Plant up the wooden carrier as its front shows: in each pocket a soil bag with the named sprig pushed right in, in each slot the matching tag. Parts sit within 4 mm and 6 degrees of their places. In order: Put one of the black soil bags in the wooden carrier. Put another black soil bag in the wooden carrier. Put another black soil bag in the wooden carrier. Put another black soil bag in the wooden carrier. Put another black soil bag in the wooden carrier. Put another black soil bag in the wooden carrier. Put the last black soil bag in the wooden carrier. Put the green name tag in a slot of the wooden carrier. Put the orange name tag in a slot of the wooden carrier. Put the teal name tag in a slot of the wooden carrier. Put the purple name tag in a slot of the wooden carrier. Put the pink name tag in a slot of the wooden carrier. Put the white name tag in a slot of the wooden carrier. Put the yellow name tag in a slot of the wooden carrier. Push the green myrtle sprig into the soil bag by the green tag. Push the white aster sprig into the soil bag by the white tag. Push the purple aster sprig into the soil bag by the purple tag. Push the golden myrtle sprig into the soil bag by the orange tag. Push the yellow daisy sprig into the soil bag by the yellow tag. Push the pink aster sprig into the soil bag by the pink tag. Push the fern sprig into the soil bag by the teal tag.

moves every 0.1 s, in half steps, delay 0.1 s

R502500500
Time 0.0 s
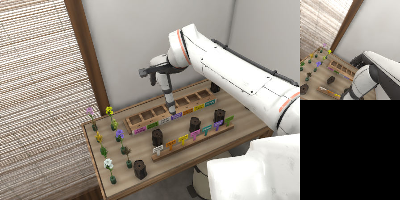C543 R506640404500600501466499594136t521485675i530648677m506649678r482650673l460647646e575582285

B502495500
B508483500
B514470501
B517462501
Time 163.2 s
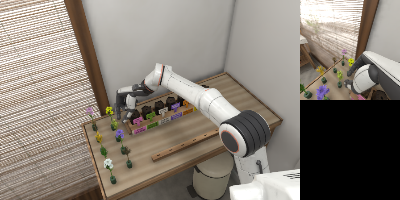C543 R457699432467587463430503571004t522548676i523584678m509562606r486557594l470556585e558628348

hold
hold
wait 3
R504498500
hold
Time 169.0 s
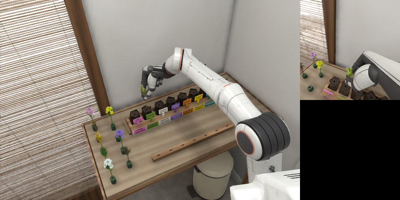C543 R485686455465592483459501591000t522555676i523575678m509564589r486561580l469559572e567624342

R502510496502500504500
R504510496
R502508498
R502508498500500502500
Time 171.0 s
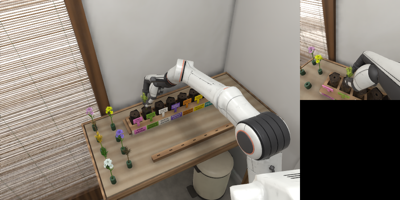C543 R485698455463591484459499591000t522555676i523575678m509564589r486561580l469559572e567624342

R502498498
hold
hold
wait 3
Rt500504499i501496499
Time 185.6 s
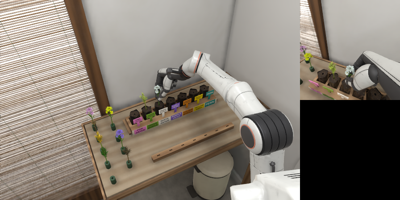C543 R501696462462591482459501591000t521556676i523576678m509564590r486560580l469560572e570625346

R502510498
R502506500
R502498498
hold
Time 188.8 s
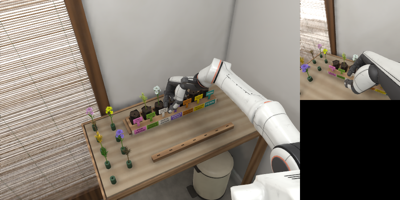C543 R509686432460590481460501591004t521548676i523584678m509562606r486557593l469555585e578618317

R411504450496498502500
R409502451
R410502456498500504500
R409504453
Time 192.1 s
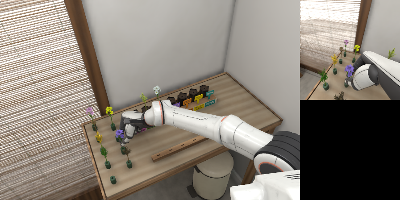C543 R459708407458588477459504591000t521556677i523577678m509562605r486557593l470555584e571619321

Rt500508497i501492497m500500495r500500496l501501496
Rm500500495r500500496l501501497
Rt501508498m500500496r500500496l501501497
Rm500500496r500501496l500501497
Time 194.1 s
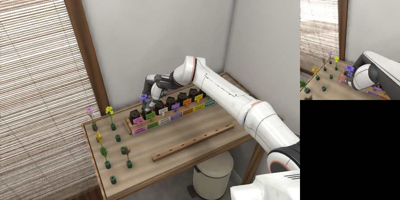C543 R490676428459589480459501591000t521557676i523576678m509564589r485561579l469560572e577618318

R561498579
R557498585504502498500
R553500587
R549500586504500498500
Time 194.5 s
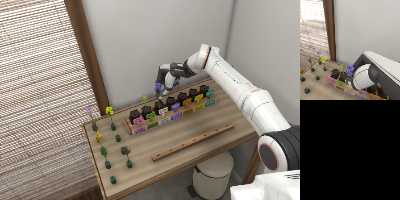C543 R504676446460590482459500591000t521557676i523576678m509564589r485561579l469560572e575620329

R545504586
R538516573
R530530556502502500500
R517534530
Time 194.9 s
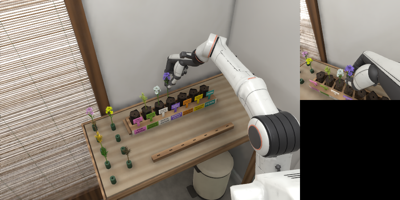C543 R514678464461591483458499591000t521557676i523576678m509564589r485561579l469560572e574624344

R507532511
R502518500
hold
R500498496
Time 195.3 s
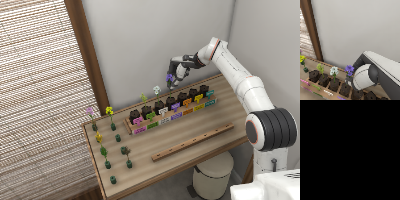C543 R516685468461591484459499591000t521557676i523576678m509564589r485561579l469560572e574626348

hold
R500500498
R502502498
R502508496
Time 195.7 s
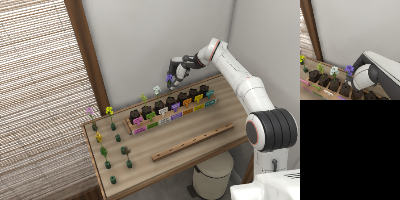C543 R516685468461591484459498591000t521557676i523576678m509564589r485561579l469560572e574626348

R503510494
R503510494
R502508496
R502508498
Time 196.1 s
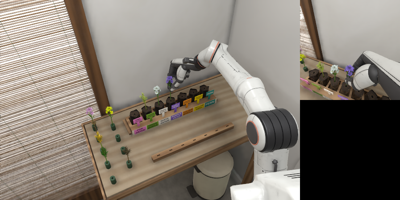C543 R516687468461591484459498591000t521557676i523576678m509564589r485561579l469560572e574625347

R502510498
R502510498
R500510498
R500510498
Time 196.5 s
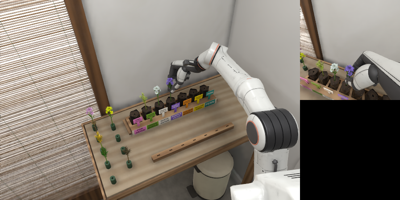C543 R516690468461591484459498591000t521557676i523576678m509564589r485561579l469560572e575625347

R500510498
R502508498
R502508498
R502510498
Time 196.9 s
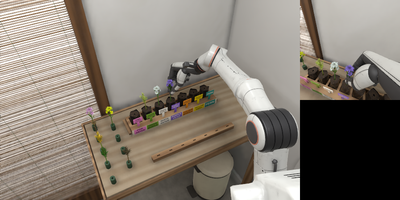C543 R516692468461591484459498591000t521557676i523576678m509564589r485561579l469560572e574626347

R500510498
R500510498
R500510498
R502510498
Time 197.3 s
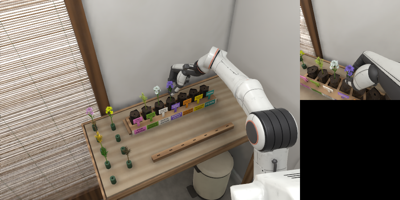C543 R516695468461591484459498591000t521557676i523576678m509564589r485561579l469560572e574626348

R502508498
R502508498
R500508498
R500506498
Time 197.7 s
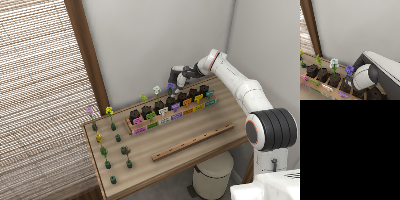C543 R516697468461591484459498591000t521557676i523576678m509564589r485561579l469560572e574626348

R502498498
hold
R500498498t501509497i501494498
hold
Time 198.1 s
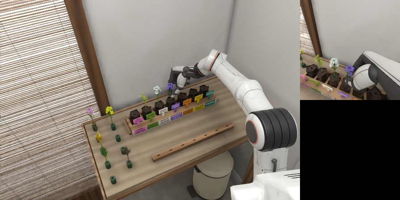C543 R517697468461591484459498591000t522557676i523576678m509564589r485561579l469560572e574626348

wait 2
Rt501506498i501494498
Rt500502499i500498499
Rt500499500i500501500
Rt500499500i500501500
Rt500499500i500502500
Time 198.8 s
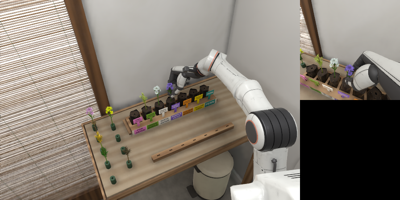C543 R516697468461591484459498591000t522556676i523578678m509564589r485561579l469560572e574626348

Rt500498500i499502500
Rt500497500i499504500
Rt500497500m500500501r500500501l500500501
Rt500497500m500500503r500499502l500499502
Rm500498510r500497509l501497507
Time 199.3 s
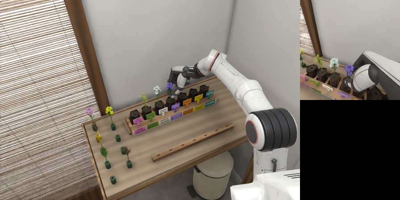C543 R516697468461591484459498591000t521553676i523581678m509564589r485561579l469560572e574626348

R502496500m499499506r501498506l501495507
R514480504m499499509r501496506l501498507
R527460509m500500508r500498505l500501504
R535434512l501500502
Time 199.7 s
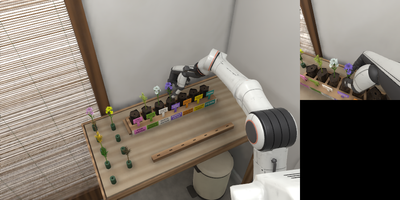C543 R517696468461591484459498591000t521551676i522582678m509562599r486557588l469555580e575626348

R533418512m500500503l501500502
R521404508r500501502
R510396503r500501502l500500502
R500392498r500501502
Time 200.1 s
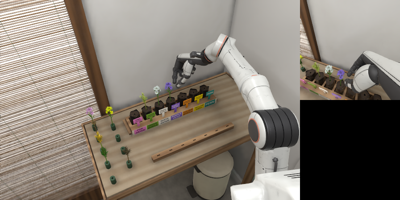C543 R524680471461591485459498591000t521551676i522582678m509562605r486556592l470556583e576626349

R498392496t500497500i500503500
R496394496
R494394495l501500500
R485396488
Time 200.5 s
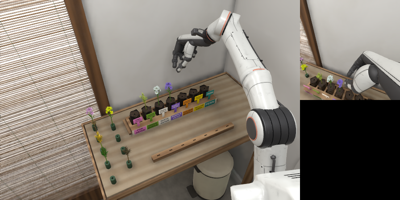C543 R523656470461591485459498591003t521549676i523584678m509562606r486557594l469556585e576628352

R474404477498498502500
R452428460
R434458446498500502500
R419480434498500502500
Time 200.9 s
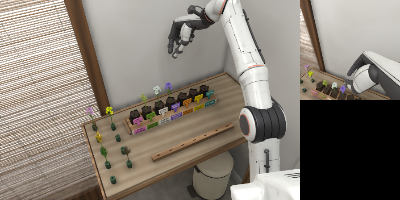C543 R518637466461591484459499591004t521548676i523585678m509562606r486557594l470556585e573631358

R417494434498500502500
R417500434
R419500434498500500500
R419498434498500500500
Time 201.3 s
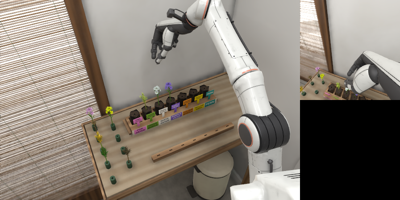C543 R499635452460590482459500591004t521548676i523585678m509562606r486557594l470556585e569626346

R417498434498500502500
R419498432
R419498432498498502500
R419498434
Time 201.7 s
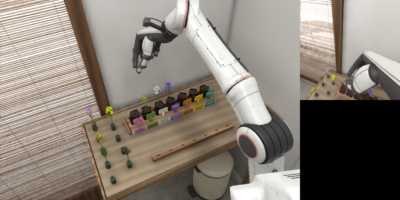C543 R481635438460590481459501591004t521548676i523585678m509562606r486557594l470556585e567623338

R419498436498500502500
R419496434
R421500435
R425518437498500502500
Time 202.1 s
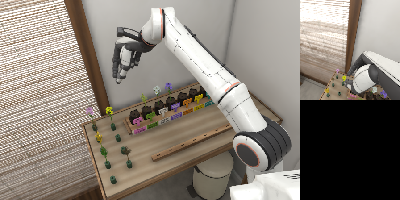C543 R462635424459589479459502591004t521548676i523585678m509562606r486557594l470556585e563622334

R436540446
R454568463
R474588477498500502500
R489602489
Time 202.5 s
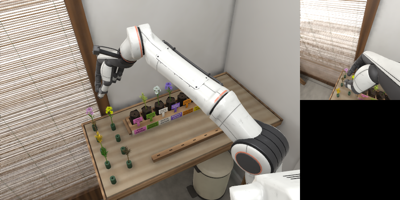C543 R447643413459589479459503591004t521548676i523585678m509562606r486557594l470556585e562622330

R496604496
R500604498500500502500
R504606498
R506604499
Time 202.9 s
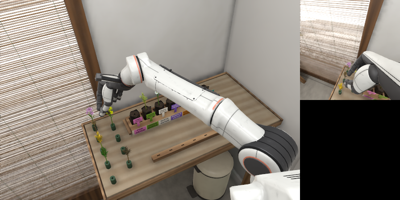C543 R445666411459588477459504591004t521548676i523585678m509562606r486557594l470556585e564621327

R506602501
R504594500
R502582500
R500562498
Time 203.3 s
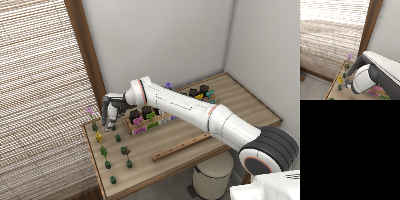C543 R445688411459588477458504591004t521548676i523585678m509562606r486557594l470556585e564621327

R496544496
R496522496
hold
hold
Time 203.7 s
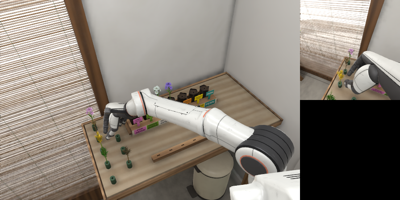C543 R444699411458588477459504591004t521548676i523585678m509562606r486557594l470556585e563621328

hold
hold
hold
R493512493
R481526488498500502500
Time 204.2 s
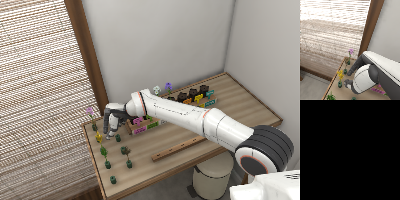C543 R444699411458588478459504591004t521548676i523585678m509562606r486557594l470556585e563621328

R474538485
R472538485
R478530485
R485520490
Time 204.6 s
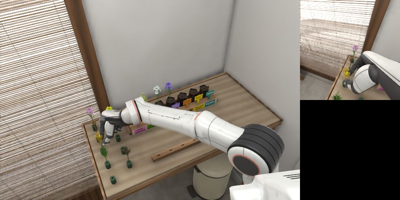C543 R437707408458588476459505591004t521548676i523585678m509562606r486557594l470556585e559622330

R493510493
hold
hold
R504496500t500502500i500498500
Rt500504500i500496500
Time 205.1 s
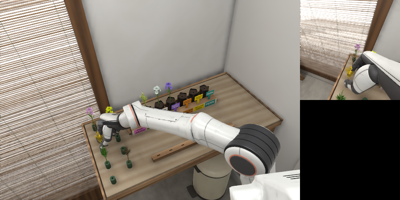C543 R436709407458588477459504591004t521548676i523585678m509562606r486557594l470556585e557623331

Ri500496500
Rt500504500i500496500
Rt500503500i501496500
Rt500503500i501495500
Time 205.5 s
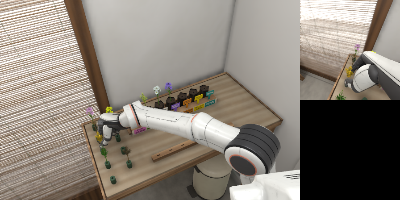C543 R436709407458588477459504591000t521552676i523580678m509562605r486557594l470556585e557623331

Rt500503500i501495500
Rt500504500i500496500
Rt500502499i500498499
Rt501505498i501494497m500500496r500500497l500500497
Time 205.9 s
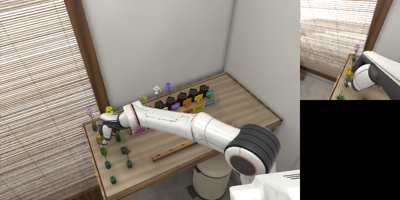C543 R436709407458588477459504591000t522555677i523576679m509562605r486557594l470556585e557623331

Rt500508497i501492496m500499495r500500496l501500496
Ri501493497m500500495r500500496
Rt501508498i501493498m500500495r500500496l501501496
Rt501507498m500500496r500500496
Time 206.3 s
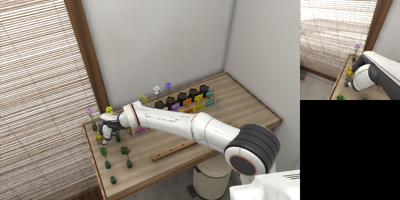C543 R436709407458588477459504591000t521556676i523575677m509561600r486557590l470556581e557623331

Rm500500496r500501496l500501497
R502494498m500500496r500501496l500501497
R504472500m500500496r499501496l500501497
R504444502m500500496r499501496l500501497
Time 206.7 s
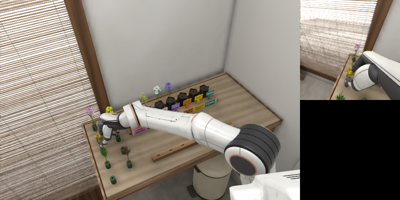C543 R436709407458588477459504591000t521556676i523576678m509562595r486558585l470557577e557623331

R504418502
R506406503m500501497r500502498l500501497
R517400508
R536408516m500502498r500502498
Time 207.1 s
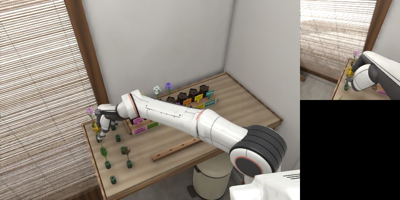C543 R436694408458588477459504591000t521556676i523575678m509562591r486559581l469559573e560622328

R563440529502498498500
R588472540
R599492546
R599498546500500498500
